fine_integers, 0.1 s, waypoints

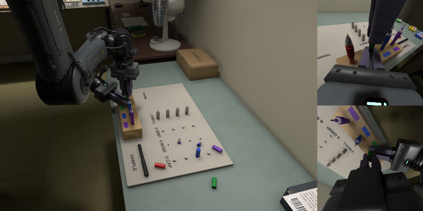R 209 37 912, 0 0 -100, -92 40 0, 12. L 202 43 859, 76 -55 -34, -58 -81 1, 11. Base. Camera 176 -724 1409, 17 78 -60, 98 -20 0
20879,3734,91222,17258,-26246,22,1246,20161,4336,85916,22036,-7052,15465,1074,0,0,0

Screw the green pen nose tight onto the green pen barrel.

20900,3804,91278,11153,-29369,31,749,20072,4369,85973,21886,-7098,15596,0,-22,54,-1
